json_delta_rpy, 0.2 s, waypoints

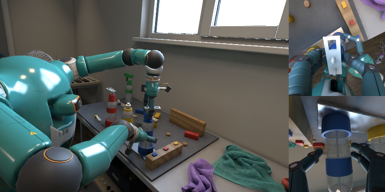R 463 77 97, 37 77 -53, -90 43 0, 64, tips 0 -41 145, 12 40 147, -12 40 146. L 465 84 210, -1 3 -100, 20 -98 -4, 26, tips 0 22 145, 12 -21 146, -12 -23 147. Base. Camera 469 -603 510, -4 95 -31, 99 7 8

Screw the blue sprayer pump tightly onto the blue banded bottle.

{"right": {"position": {"x": -0.2, "y": 0.0, "z": -0.2}, "thumb": {"thumb_x": 0.0, "thumb_y": -0.3, "thumb_z": 0.0}, "middle": {"middle_x": 0.0, "middle_y": -0.2, "middle_z": 0.0}}, "left": {"position": {"x": 0.9, "y": 0.9, "z": 1.0}, "rotation": {"roll": 0.5, "pitch": -0.2, "yaw": 29.5}, "grip": 0.09, "thumb": {"thumb_x": 0.0, "thumb_y": -29.6, "thumb_z": -14.1}, "index": {"index_x": 0.0, "index_y": 22.5, "index_z": -8.7}, "middle": {"middle_x": 0.0, "middle_y": 27.9, "middle_z": -11.9}}}
